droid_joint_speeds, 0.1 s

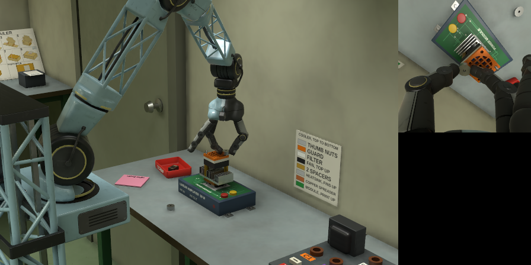R joints 21 30 36 110 -24 47 -101, 664 78 183, 1 0 -100, -63 78 0, 18, tips 0 -22 175, 30 110 169, 0 19 177, -30 111 168. Torso joints 546. Camera -611 -1433 896, 58 75 -32, 79 -61 0

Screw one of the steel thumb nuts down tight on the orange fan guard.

[-0.34, -0.07, -0.44, -0.02, 0.30, -0.07, 1.54, 0.98, 0.000, 0.000, 0.000, 0.000, -0.013, 0.007, 0.000, 0.000, 0.000, 0.000, -0.019, 0.013, 0.000]
